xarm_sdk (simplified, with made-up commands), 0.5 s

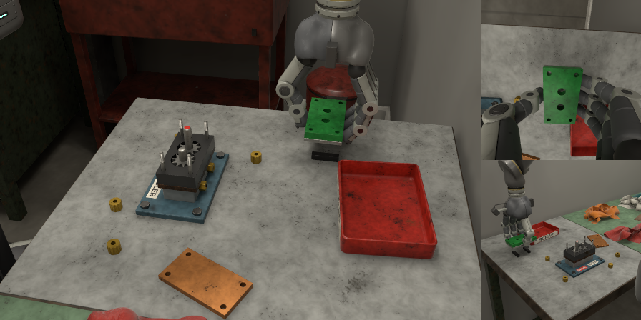R 683 171 64, -1 0 -100, 99 10 -1, 51, tips 0 -38 175, 30 37 178, 0 37 178, -30 37 178. Base. Camera 780 -533 512, -26 75 -60, 95 31 -3
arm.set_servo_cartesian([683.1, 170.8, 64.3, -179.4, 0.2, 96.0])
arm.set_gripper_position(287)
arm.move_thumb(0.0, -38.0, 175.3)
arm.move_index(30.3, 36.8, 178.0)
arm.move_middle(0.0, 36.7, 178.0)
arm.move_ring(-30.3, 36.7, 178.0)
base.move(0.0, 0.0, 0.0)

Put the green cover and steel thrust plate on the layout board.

arm.set_servo_cartesian([687.9, 173.5, 25.0, -180.2, 0.0, 95.9])
arm.set_gripper_position(205)
arm.move_thumb(0.0, -15.0, 168.3)
arm.move_index(30.3, 22.8, 175.0)
arm.move_middle(0.0, 22.7, 175.0)
arm.move_ring(-30.3, 22.7, 175.0)
base.move(0.2, 0.0, 0.0)
